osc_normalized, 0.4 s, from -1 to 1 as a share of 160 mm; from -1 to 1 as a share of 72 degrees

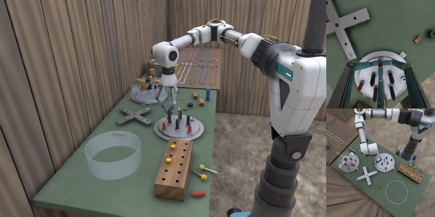R 438 -339 61, -1 0 -100, -99 10 1, 10, tips 0 -12 198, 9 5 199, -10 6 199. Base. Camera 489 738 625, -2 -89 -45, -100 3 -2

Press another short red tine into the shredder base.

[-0.003, -0.004, -0.008, 0.000, 0.000, 0.000, 1.00, 0.000, 0.000, 0.000, 0.000, 0.000, 0.000, 0.000, 0.000, 0.000, 0.000, 0.000, 0.000]
